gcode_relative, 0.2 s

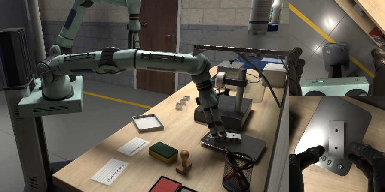R 737 -748 65, 30 -25 -92, -51 -86 7, 55, tips 0 -40 177, 15 38 178, -15 38 178. L 530 -38 288, 0 0 -100, 0 -100 0, 152, tips 0 92 177, 15 -91 178, -15 -91 178. Camera 252 -1510 524, 21 91 -35, 97 -23 -1

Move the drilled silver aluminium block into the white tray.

T1 G91 G1 X2.2 Y-1.3 Z-11.9 A0.0 B0.0 C0.8 S44.2
T1 M100 (thumb) 0.0 3.3 -1.0
T1 M100 (index) 0.0 -3.5 -0.5
T1 M100 (middle) 0.0 -3.4 -0.5
